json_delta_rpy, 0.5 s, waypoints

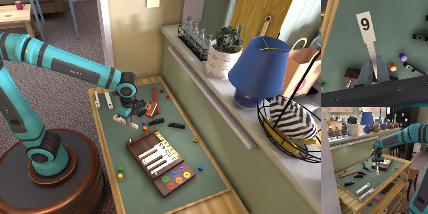R 482 153 76, 0 0 -100, 15 99 0, 11. Camera 805 -502 863, -19 70 -68, 95 31 5

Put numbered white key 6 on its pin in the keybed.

{"arm": {"position": {"x": 35.5, "y": -31.1, "z": 11.7}, "rotation": {"roll": 0.0, "pitch": 0.2, "yaw": -37.9}, "grip": 0.07}}
